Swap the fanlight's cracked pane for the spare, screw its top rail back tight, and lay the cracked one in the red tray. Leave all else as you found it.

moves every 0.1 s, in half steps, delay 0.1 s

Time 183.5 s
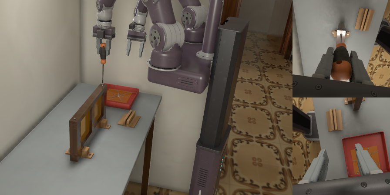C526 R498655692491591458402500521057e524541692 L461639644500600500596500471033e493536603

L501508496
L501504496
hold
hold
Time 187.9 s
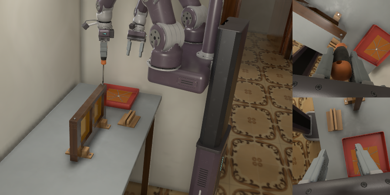C526 R498655692491591458402500521057e524541692 L461639644500600500464500593033e493536602

L503498499500380500500
L503498497500380500500
L501498496500380500500
L501498496501378498500
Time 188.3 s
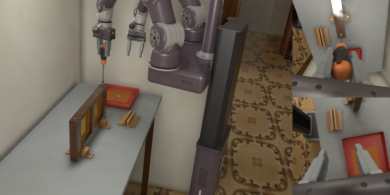C526 R498655692491591458402500521057e524541692 L461640644500600500405500532033e493536602

L501498496501378498500
L501498498500380500500
L501498498500380500500
L503498499502380501500
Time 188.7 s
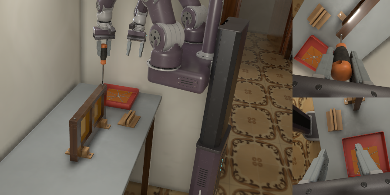C526 R498655692491591458402500521057e524541692 L461640644500600499415500447033e493536602

L503498499502378501500
L501498498500378500500
L501498496501378498500
L501498498502380501500
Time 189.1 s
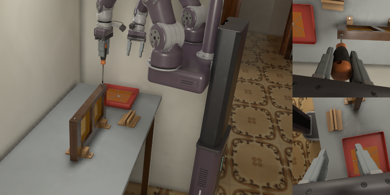C526 R498655692491591458402500521057e524541692 L461640644500600500487500401033e493536602

L501498498502380501500
L501496496500380500500
L501498496500380500500
L501500498500394500500
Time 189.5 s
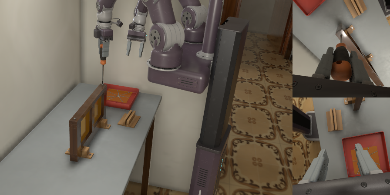C526 R498655692491591458402500521057e524541692 L461640644500600500568500426033e493536602

L501504498502418501500
L499506496502474501500
L501506496500532500500
L501502498500580500500
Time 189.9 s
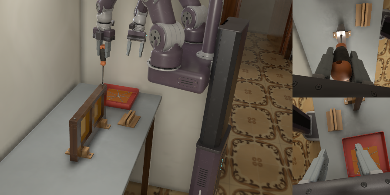C526 R498655692491591459402500521057e524541692 L461641644500600500583500444033e492537603

L501502496499608502500
L501502496500620500500
L501502496500622500500
L501502496500622500500
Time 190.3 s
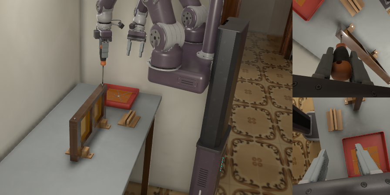C526 R498655692491591458402500521057e524542692 L461641644501600500516500401033e492537603

L501502496501624503500
L501502496501624503500
L501502498499624502500
L501502498499622502500
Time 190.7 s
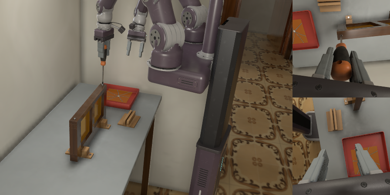C526 R498655692491591459402500521057e524542692 L461641644500600499426500433033e493537603

L501502498502622501500
L501502498502622501500
L501502498502624501500
L501502498502624501500
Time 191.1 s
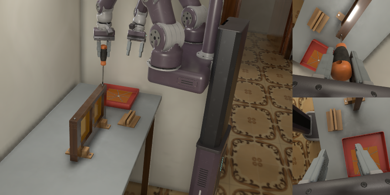C526 R498655692491591459402500521057e524542692 L461641643500600499401500513033e493537603

L501502498502622501500
L501502498502624501500
L503502499502624501500
L503502499502624501500
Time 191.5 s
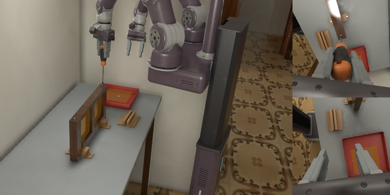C526 R498655692491591458402500521057e524542692 L461641644500600499438500579033e493537603

L501502498500622500500
L501502498500622500500
L501502498500622500500
L501502496502608501500
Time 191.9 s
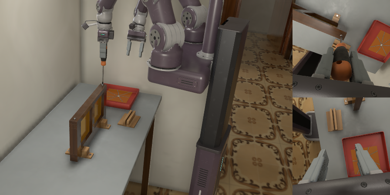C526 R498655692491591458402500521057e524542692 L461641644500600499520501598033e493537603

L501502496503588499500
L501502496500552500500
L503502499500522500500
hold
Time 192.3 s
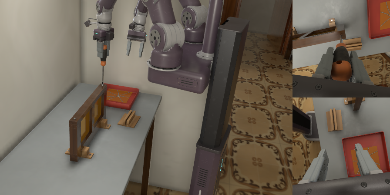C526 R498655692491591459402500521057e524542692 L461641644500600500558500581033e493537603

hold
L501496496503476499500
L501490496503448499500
L501490496500416500500
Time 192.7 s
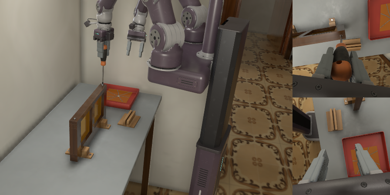C526 R498655692491591458402500521057e524542692 L461640644500600500536500593033e493536602

L503494497500394500500
L503496497500382500500
L503496497500380500500
L501498496500380500500
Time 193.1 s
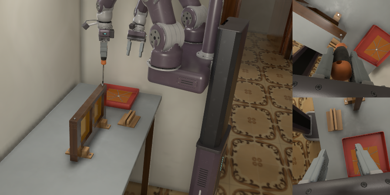C526 R498655692491591458402500521057e524541692 L461640644500600500463500593033e493536602

L501498496500380500500
L501498496501378498500
L503498499500380500500
L503498499500380500500
